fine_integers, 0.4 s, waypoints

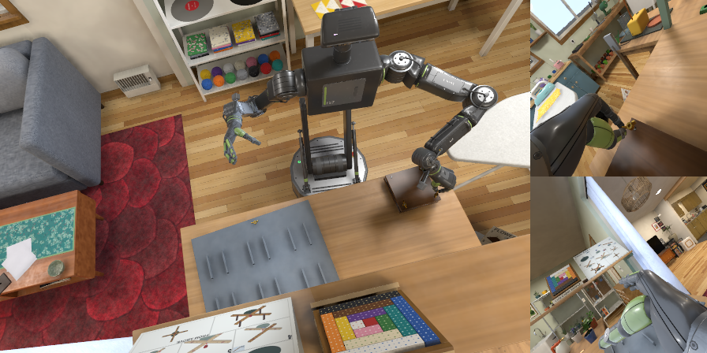R 316 -398 1211, 79 61 -8, 60 -73 32, 96, tips 15 -12 123, 21 106 124, 4 106 125, -13 107 122, -28 104 102. L 471 339 929, 4 5 -100, -46 -89 -7, 0, tips 15 -40 124, 16 -53 125, 6 -45 63, -10 -43 55, -22 -42 50. Base. Camera 893 -239 2226, -41 -9 -91, 9 99 -14
31610,-39776,121064,-18947,-10241,-19677,9600,1494,-1203,12307,2111,10565,12424,395,10633,12532,-1255,10669,12163,-2815,10436,10223,47104,33938,92915,-29939,7258,-406,0,1533,-4036,12378,1640,-5330,12517,648,-4482,6256,-988,-4339,5547,-2190,-4189,5049,0,0,0

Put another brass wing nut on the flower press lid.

31624,-39769,121062,-18950,-10243,-19674,9600,1492,-1200,12307,2112,10562,12425,393,10631,12533,-1256,10666,12164,-2816,10434,10224,47023,34214,92261,-29927,7264,-237,0,1687,-5110,11992,1794,-4335,12130,643,-4494,6317,-1003,-4281,5567,-2138,-4147,5085,-8,-18,-1
